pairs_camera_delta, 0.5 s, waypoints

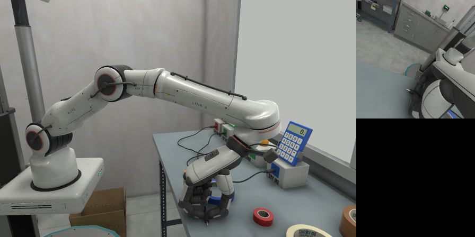R 71 259 566, 0 99 17, -100 0 2, 0, tips 25 53 154, 26 81 156, 9 62 105, -14 57 93, -30 55 84. Base. Camera 401, 0 -96 -27

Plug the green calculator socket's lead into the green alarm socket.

position x=+5 y=-38 z=+2 rotation rx=+0.1 ry=-7.6 rz=-2.2 thumb thumb_x=+3 thumb_y=+23 thumb_z=-12 index index_x=+4 index_y=-23 index_z=-14 middle middle_x=+0 middle_y=+0 middle_z=-9 ring ring_x=+0 ring_y=+1 ring_z=-8 little little_x=+1 little_y=+2 little_z=-6 | base forward=+0 left=+0 turn_left=+0.0
